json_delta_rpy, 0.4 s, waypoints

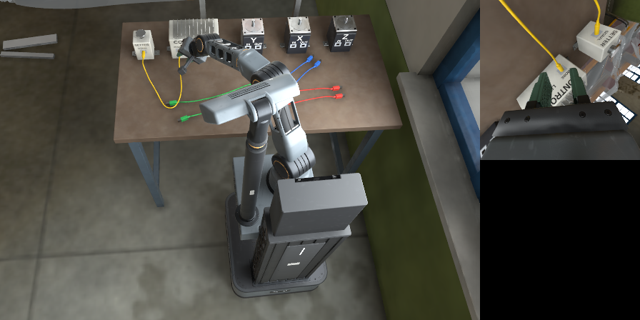R 544 346 968, 46 48 -75, 20 77 61, 34. Base. Camera -526 281 2163, 45 -7 -89, -11 -99 3

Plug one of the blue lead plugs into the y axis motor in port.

{"arm": {"position": {"x": -16.0, "y": -143.6, "z": -1.4}, "rotation": {"roll": -11.2, "pitch": 1.9, "yaw": -10.7}}, "base": {"forward": -0.1, "left": 0.0, "turn_left": 0.0}}
